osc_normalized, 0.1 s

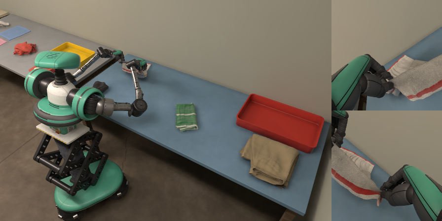R 668 -145 155, 29 11 -95, 94 15 31, 0, tips 16 41 124, 23 54 127, 5 50 126, -13 47 122, -28 49 109. L 702 49 150, 31 -12 -94, -94 9 -32, 0, tips 16 -37 125, 22 -52 126, 4 -50 124, -13 -47 122, -28 -49 109. Base. Camera -672 -1183 1296, 62 38 -68, 50 -87 -3

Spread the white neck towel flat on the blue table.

[-0.001, -0.002, 0.067, 0.000, 0.000, 0.000, 1.00, 0.000, 0.000, 0.000, 0.000, 0.000, 0.000, 0.000, 0.000, 0.000, 0.000, 0.000, 0.000, 0.000, 0.000, 0.000, 0.000, -0.002, 0.067, 0.000, 0.000, 0.000, 1.00, 0.000, 0.000, 0.000, 0.000, 0.000, 0.000, 0.000, 0.000, 0.000, 0.000, 0.000, 0.000, 0.000, 0.000, 0.000, 0.000, 0.000, 0.000]
